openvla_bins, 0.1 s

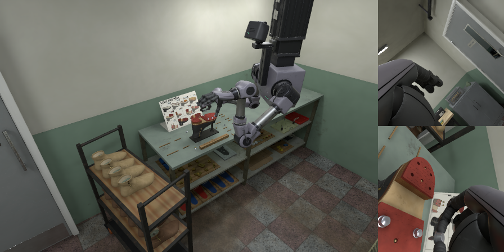R 143 -138 2042, 2 52 85, -98 18 -9, 3, tips 16 32 109, 22 56 109, 5 44 65, -12 42 57, -28 39 52. L 97 -87 1170, -58 79 20, 79 48 40, 96, tips 15 12 123, 26 -105 124, 5 -106 125, -16 -106 122, -40 -102 103. Base. Camera 1232, -3 -84 -54

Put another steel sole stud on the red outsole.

129 128 132 129 135 141 0 128 128 128 128 128 128 128 128 128 128 128 128 128 128 128 128 128 128 128 128 128 255 128 128 128 128 128 128 128 128 128 128 128 128 128 128 128 128 128 128
